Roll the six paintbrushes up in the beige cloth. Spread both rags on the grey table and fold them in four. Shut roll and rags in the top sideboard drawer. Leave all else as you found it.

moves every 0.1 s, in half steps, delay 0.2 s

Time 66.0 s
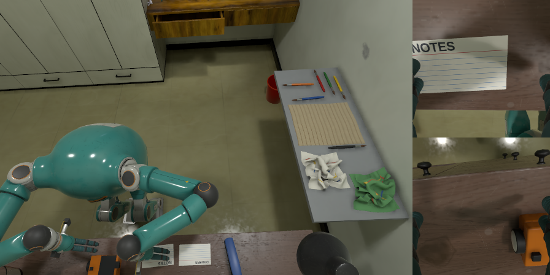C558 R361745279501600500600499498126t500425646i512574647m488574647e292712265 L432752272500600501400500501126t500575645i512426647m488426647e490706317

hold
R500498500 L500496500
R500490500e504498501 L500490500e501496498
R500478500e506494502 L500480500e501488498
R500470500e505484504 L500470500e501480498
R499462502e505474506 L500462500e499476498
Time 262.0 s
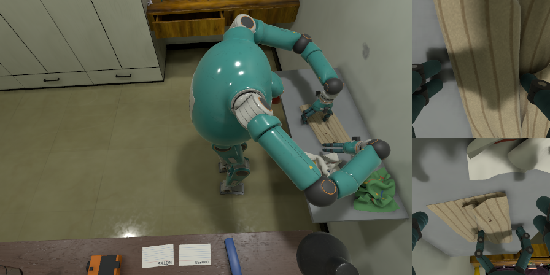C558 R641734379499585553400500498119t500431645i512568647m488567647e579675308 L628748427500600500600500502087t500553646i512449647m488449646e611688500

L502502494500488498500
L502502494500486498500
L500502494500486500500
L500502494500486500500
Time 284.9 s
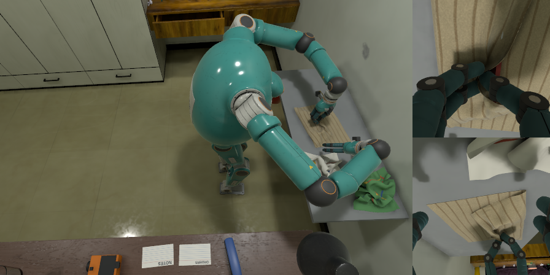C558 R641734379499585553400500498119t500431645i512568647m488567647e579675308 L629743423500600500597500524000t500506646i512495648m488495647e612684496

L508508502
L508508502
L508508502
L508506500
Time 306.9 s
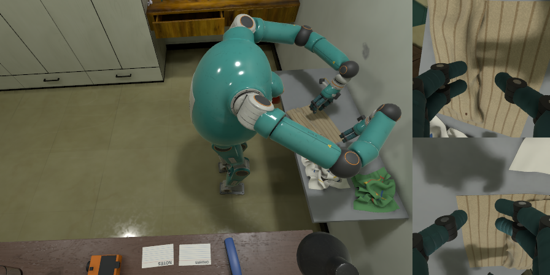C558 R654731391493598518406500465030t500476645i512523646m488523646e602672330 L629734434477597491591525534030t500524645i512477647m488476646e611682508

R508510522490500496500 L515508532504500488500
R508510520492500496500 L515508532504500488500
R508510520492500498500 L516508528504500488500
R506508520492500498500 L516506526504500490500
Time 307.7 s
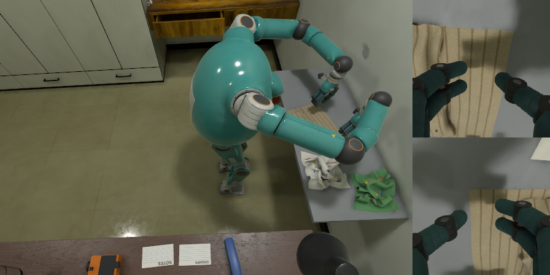C558 R657735400498600505407500464030t500476645i512523646m488523646e609672342 L637737447495600498593506536030t500524645i512477647m488476646e610680517

R504504510 L506504512502500496500
hold
hold
hold
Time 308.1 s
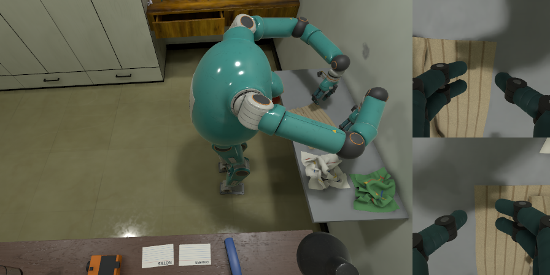C558 R658736403500600500407500464030t500476645i512523646m488523646e611672346 L639738452500600500593500536030t500524645i512477647m488476646e609679521

R496508500 L498506500
R490514500500502500500 L496514500
R488518498 L494518500500502500500
R488518498 L494518500
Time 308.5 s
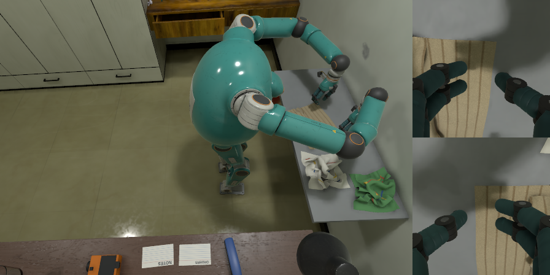C558 R658737403500600500407500464030t500476645i512523646m488523646e610673346 L639738452500600500593500536030t500524645i512477647m488476646e609680521

R488520498502502500500 L494520502500502500500
R488522498 L496522502
R490522500 L496520502
R492522500 L496520500
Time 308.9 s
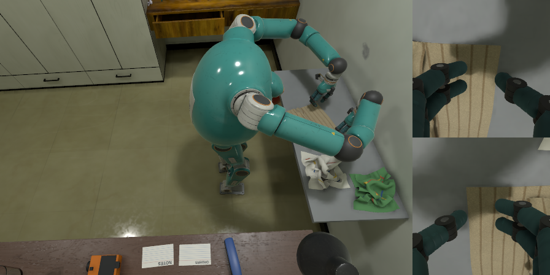C558 R656741403500600500406500465030t500476645i512523646m488523646e609675344 L637743452500600500594500535030t500524645i512477647m488476646e608682521

R494522500 L498520500
R498518500 L500518500
R500510500 L500510500
L500504500
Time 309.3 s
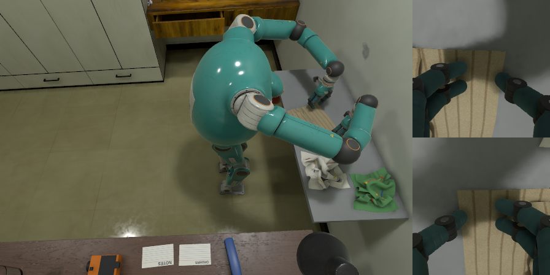C558 R654746402500600501406500466030t500476645i512523646m488523646e609678343 L637747452500600500594500535030t500524645i512477647m488476646e607684521

R500500500
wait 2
R500502500 L500502500
R500504500 L500504500
R500506500 L500506500
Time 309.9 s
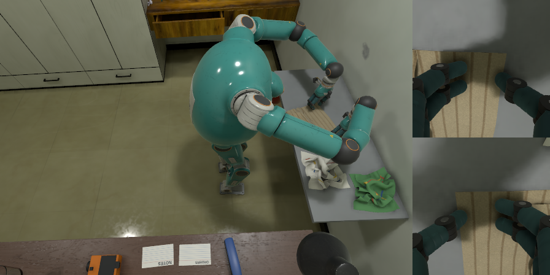C558 R654747402500600501406500466030t500476645i512523646m488523646e608678344 L637749452500600500594500535030t500524645i512477647m488476646e607685521

R500508500 L500506500
L500508500
Rt500500501
R500506500 Lt500501500
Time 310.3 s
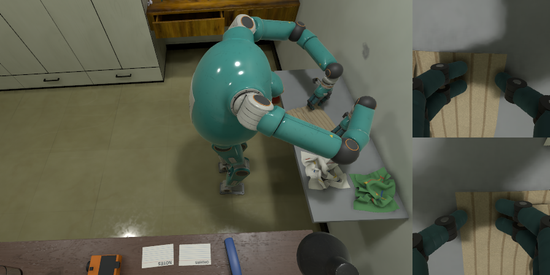C558 R654748403500600501406500466030t500476645i512523646m488523646e608678344 L637749452500600500594500535030t500524645i512477647m488476646e607685521

Rt500503500i500497500m500497500 L500506500
Rt500507498i500494499m500494499
hold
Rt500504499m500497499
Rt500500501i500499500m500499500
Ri500501501m500500501 Lt500500501
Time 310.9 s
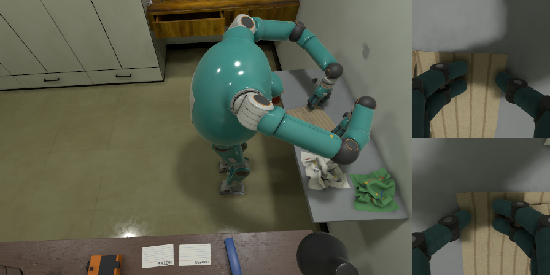C558 R654748403500600501406500466021t500481644i512519645m488519646e608679344 L637749452500600500594500535031t500524645i512477646m488476646e607685521

Ri500500501 Lt500498500i500503500m500503500
Rt500506498i500495499m500494499 Lt500496500i500504500m500505500
Rt500514495i500488497m500488497 L500504500t500495500
Rt500518492i500485495m500485495 Li500504500m500505500
R502504500t500514494i500488496m500488496 Lt500496500i500504500m500505500
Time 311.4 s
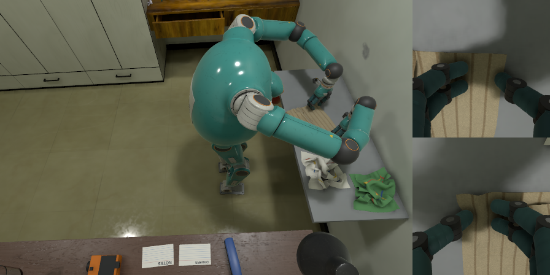C558 R654748403500600501406500466017t500483644i512518645m488518646e608679344 L637749452500600500594500535027t500523645i512478646m488479646e607685521

Rt500509497i500491497m500491497 Lt500496500i500504500m500505500
R500504500i500492498m500492498 Lt500496500i500504500m500505500
R500506500t500508497i500491497m500491497 L500506500t500496500i500504500m500505500
Rt500509496i500490497 Lt500496500i500504500m500505500
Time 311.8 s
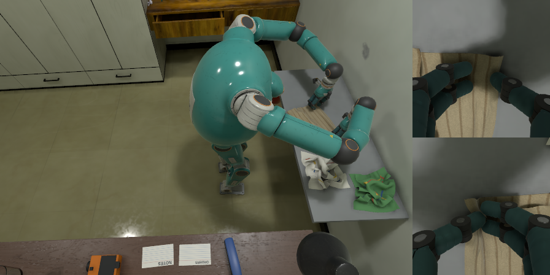C558 R654749403500600501406500466000t500496639i512508643m488507643e608679344 L637749452500600500594500534017t500518645i512483646m488484646e607685521

R500508498m500491497 Lt500496500i500504500m500505500
Rm500490496 Lt500496500i500504500m500505500
Rt500510495i500490496 Lt500496501i500504501m500505500
Lt500496501i500504501m500505500
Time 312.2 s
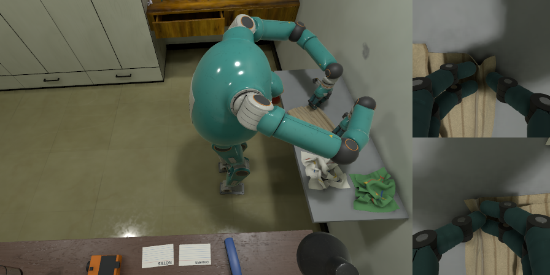C558 R654749403500600501406500466000t500496641i512507644m488506644e608679344 L637749452500600500594500535008t500513645i512487646m488490647e607685521

R500506500i500490496 Lt500496500i500504500m500505500
Lt500495500i500505500m500506500
Lt500495500i500505500
L498506502t500496500i500505500
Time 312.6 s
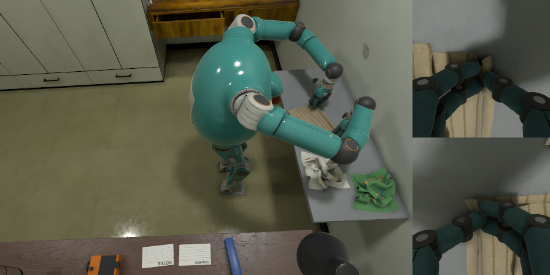C558 R654749403500600501406500466000t500496641i512507644m488506644e608679344 L637749452500600500594500535000t500509645i512491647m488495647e607685521

L498506502t500495500i500505500
L500506502t500500499i500506499
L500506502t500492496i500506497m500508496
R500504498 Lt500484492i500512494m500514493
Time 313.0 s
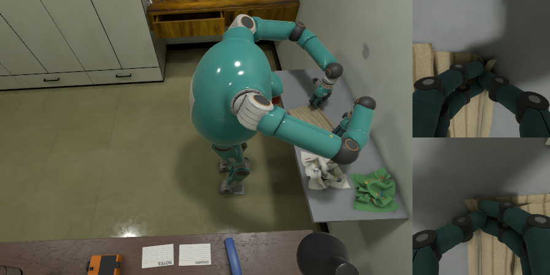C558 R654749403500600501406500466000t500496641i512507644m488506644e608679344 L637749452500600500594500534000t500506646i512494647m488497648e607685521

L500504502t500477487i500516491m500518490
L500504502t500480488
R500506498 Lt500483489i500513493
Rt500511495 L500504502t500484490m500515492
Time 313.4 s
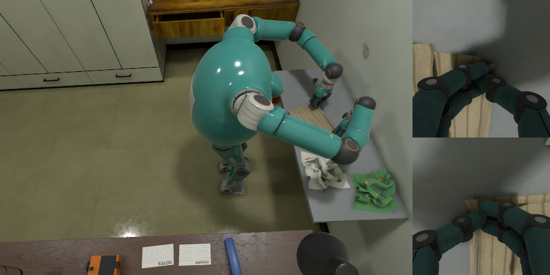C558 R654748403500600501406500466000t500496641i512507644m488506644e608679344 L637749452500600500594500534000t500501644i512499645m488501646e607685521

L500506502
Rm500490496
Ri500489496
R500508498
Rm500489495 L500508502
Rt500512494
Ri500489495 L500506502
hold
R500506500
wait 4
